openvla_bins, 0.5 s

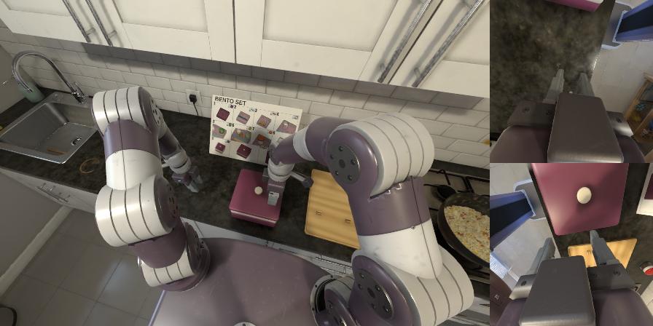R 103 101 693, 1 58 81, 25 -79 56, 71. L -193 88 784, 20 61 76, -25 79 -57, 30. Base. Camera 828, 0 -59 -81

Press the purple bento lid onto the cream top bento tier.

done
